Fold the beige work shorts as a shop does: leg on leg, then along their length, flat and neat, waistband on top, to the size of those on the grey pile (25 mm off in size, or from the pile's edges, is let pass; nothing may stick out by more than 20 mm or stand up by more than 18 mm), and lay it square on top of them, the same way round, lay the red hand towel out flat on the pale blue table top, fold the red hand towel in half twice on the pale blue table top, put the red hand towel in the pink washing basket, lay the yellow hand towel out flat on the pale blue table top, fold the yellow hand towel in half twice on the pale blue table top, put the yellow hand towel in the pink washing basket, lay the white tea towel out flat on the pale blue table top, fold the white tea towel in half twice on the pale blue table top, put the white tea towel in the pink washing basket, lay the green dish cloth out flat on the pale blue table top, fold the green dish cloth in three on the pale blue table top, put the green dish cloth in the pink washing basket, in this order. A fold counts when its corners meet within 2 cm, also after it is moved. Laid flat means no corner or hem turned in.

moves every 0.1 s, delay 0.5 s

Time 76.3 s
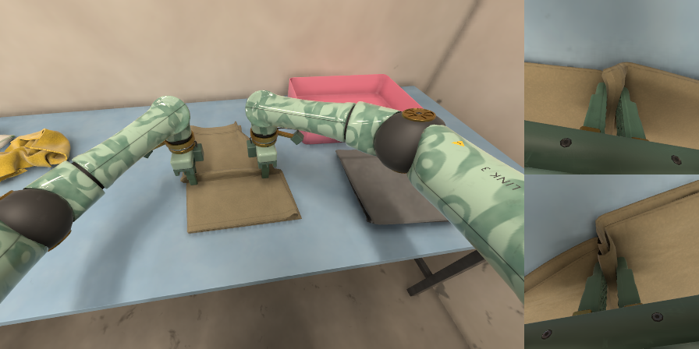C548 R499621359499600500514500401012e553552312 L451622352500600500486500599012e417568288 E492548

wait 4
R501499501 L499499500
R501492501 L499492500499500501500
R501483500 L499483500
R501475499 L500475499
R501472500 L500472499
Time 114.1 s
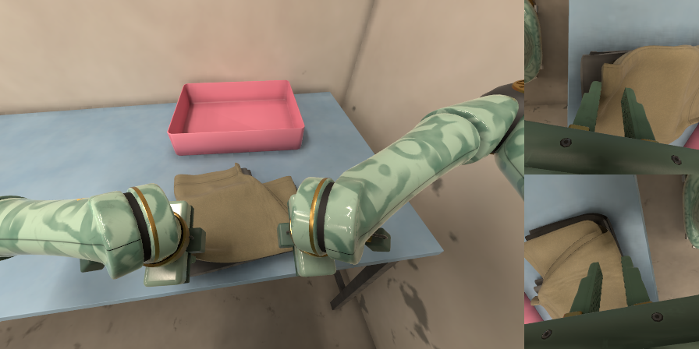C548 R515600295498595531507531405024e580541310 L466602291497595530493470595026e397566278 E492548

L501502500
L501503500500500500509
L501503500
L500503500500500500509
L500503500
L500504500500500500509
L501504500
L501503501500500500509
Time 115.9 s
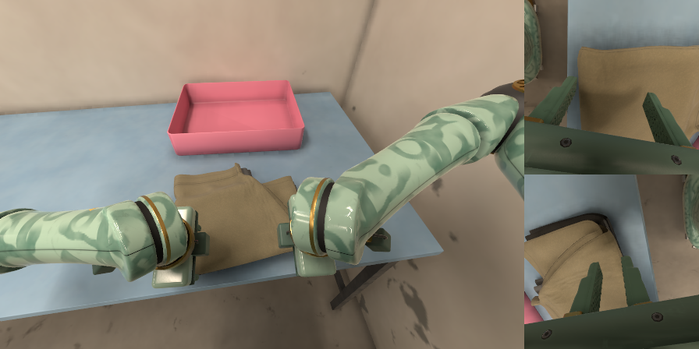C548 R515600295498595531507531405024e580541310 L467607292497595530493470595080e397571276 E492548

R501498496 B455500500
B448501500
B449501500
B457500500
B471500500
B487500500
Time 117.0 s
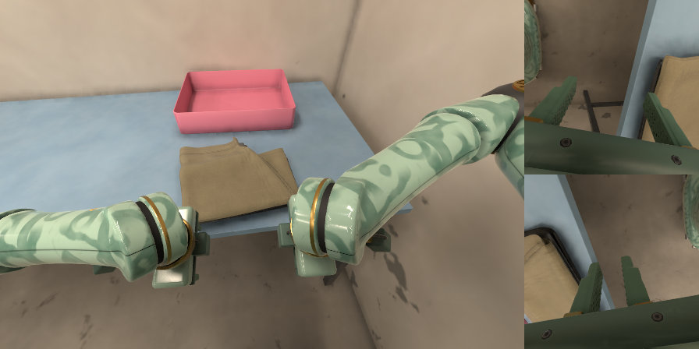C548 R515600295498595531507531405024e580541311 L466606292497595530493470595080e397571277 E492548

hold
R500502505502500500500 L500501503502500500492
R501504510503499500495 L500503507504499500476
R501508516505498500500 L500506511505498501500
R500511521507498501496 L501508514507498501485
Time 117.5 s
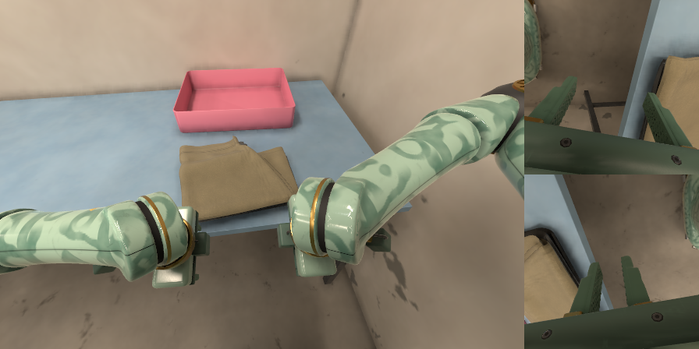C548 R515600295498595531507531405024e580541310 L466606292497595530493470595080e397571276 E492548

R500513523508498501500 L501510515508498501500
R500513522508498501496 L500510515508498501484
R499513521507498501500 L499510515508498501500
R498514521507498501497 L498510514508498501489
R498515520506498500500 L498511513506499500500
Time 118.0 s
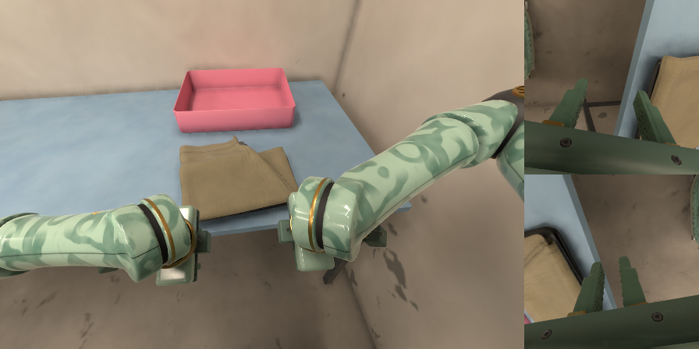C548 R515603300497593536508536407015e583546309 L467608295496593535492465593043e398574275 E492548

R498516519 L498512512503499500494
R498516518 L498512512
R498516516501500501494 L499512511501500500495
R498514513 L499510508
R499511509500500500500 L499507505
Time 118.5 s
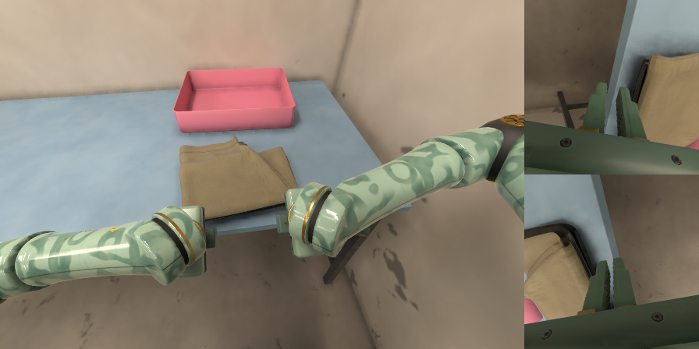C548 R515610312494588548511548413006e586555307 L466614303493588548489452587013e399582270 E492548

L499503503
R500501500
hold
hold
R500500500 L500500500
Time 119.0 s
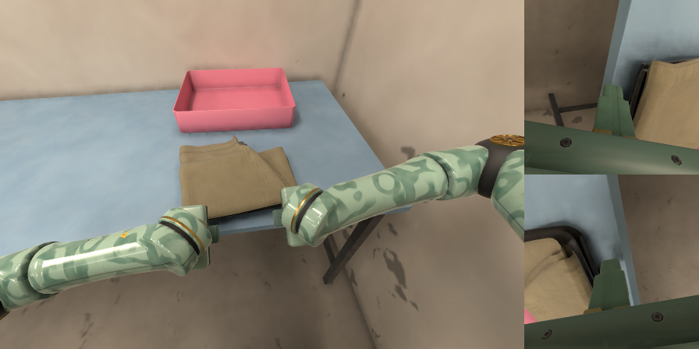C548 R513618321494587550511550414000e587560305 L466620309493587550489450586000e399584268 E492548

R500500501 L500500501
R500499502 L499500503
R500499502 L499499505
R500500503 L499499505
R500500503 L499499505
R500499502 L499499506
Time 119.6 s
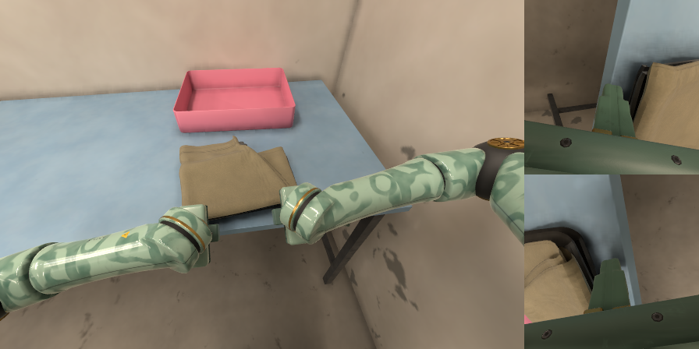C548 R513619322494587549511550414000e587560305 L466621310493587550489450586000e399584268 E492548

R499499502 L499500506
R499500503 L499500505
R500500503 L499499505
R500499503 L499499506
R500499503 L500499506
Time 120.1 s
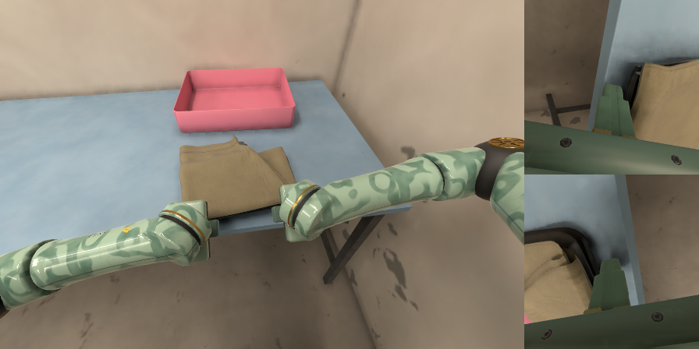C548 R513619323494587549511550414000e587560305 L465621313493586550489450586000e399584268 E492548

R500500503 L499499506
R500500502 L499499505
R500499502 L499499506
R500499503 L500499506500500500500
R500500503 L500499506
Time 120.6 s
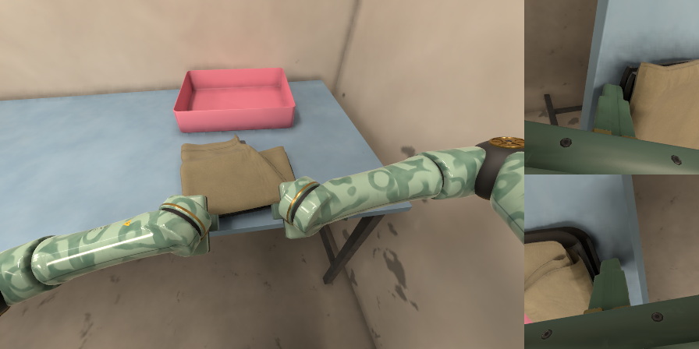C548 R513619325494587549511550414000e587560305 L465621316493586550489450586000e399583269 E492548

R500500503 L499499505
R500500503 L499499505500500499500
R500499503 L499500506
R500499502 L499500506
R500500502 L499500506
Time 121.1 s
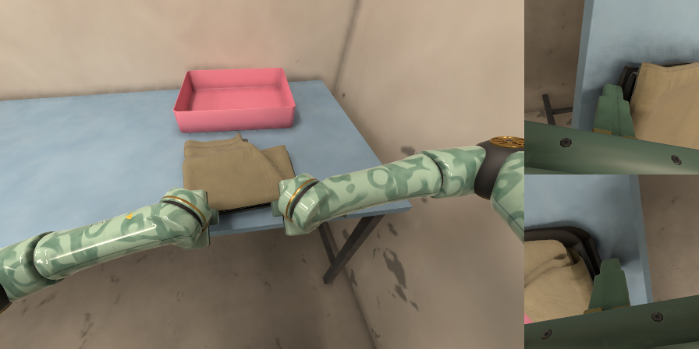C548 R513619327494587550511550414000e587560305 L464621319493587549489450586000e399582270 E492548

R500500503 L499500506
R500500503 L500500506
R500500503 L500500505
R500500503 L500500506
R500500503 L499500506
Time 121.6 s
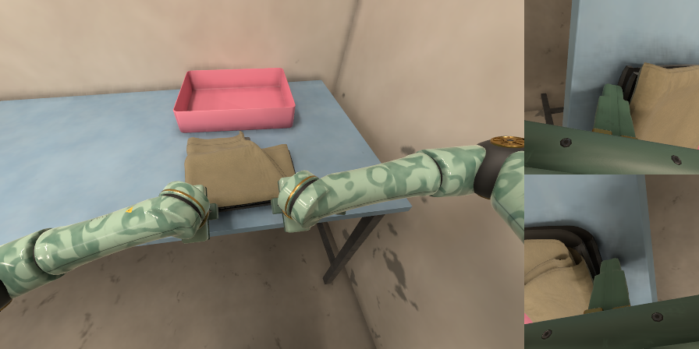C548 R513619328494587550511550414000e587559305 L464621322494587549488450586000e399582270 E492548

R500499503 L499500506
R500499503 L499500506
L500499505
R500500501 L500500503
L500500502
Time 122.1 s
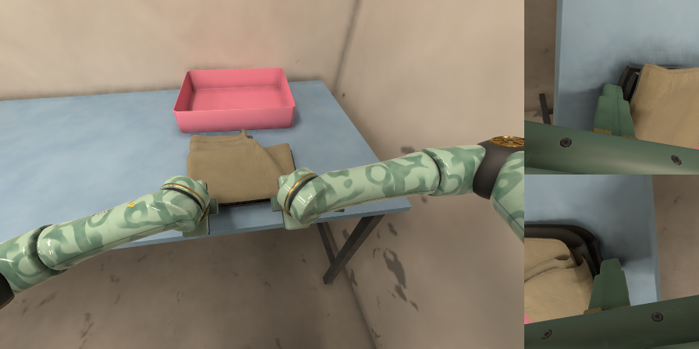C548 R513619330494587550511550414000e587559305 L463621325494587549489450586000e400581271 E492548

hold
hold
hold
R501497493 L500497494
R502493487 L500493487
R502486487498499500500 L499486486499500500500
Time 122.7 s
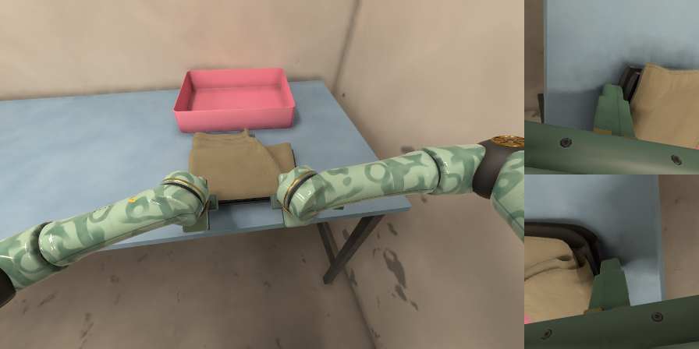C548 R513619331494587550511550414000e587559305 L463621327494587549489450586000e400581272 E492548

R501480492496500500500 L497480491497499500500
R499474500495500500500 L494474499494499500500
R497471505494500499500 L492470503493500499500
R496469509493500498500 L490467507493500499500
R495469511493500499500 L490469508493500499500
R495474513493500499500 L490473510493500499500e498481508
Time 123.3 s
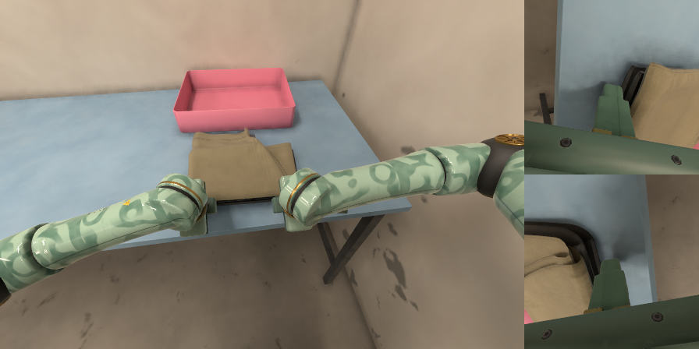C548 R513615327493587548512548413000e589556305 L462617323494587549488451586000e398579272 E492548

R495481514493500499500 L490479511493500499500
R494485516493500499500 L489485514494500499500
R494489519494500499500 L488489516494500499500
R494491523494500499500 L488491519494500499500
R494492526494500499500 L487491522494500499500
